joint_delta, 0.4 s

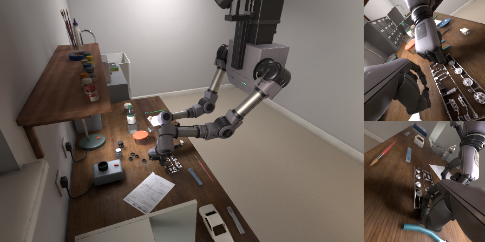R joints 19 -8 70 -153 76 109, 510 -3 759, 0 0 -100, 36 93 0, 0, tips 15 40 108, 21 50 110, 5 43 67, -12 41 60, -27 39 54. L joints 33 -9 67 28 -88 -71, 580 91 791, 0 0 -100, -22 97 0, 5, tips 15 -31 109, 22 -58 110, 5 -45 64, -12 -42 57, -27 -39 53. Torso joints 600. Base. Camera 784 980 1588, -30 -81 -51, -94 35 0

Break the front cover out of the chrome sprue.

R500499502499501501500t502503499i500496497m500500500r500500500l500500500 L500506517505483507495t501495498i500505498m500500500r500499500l500500500 B500500500
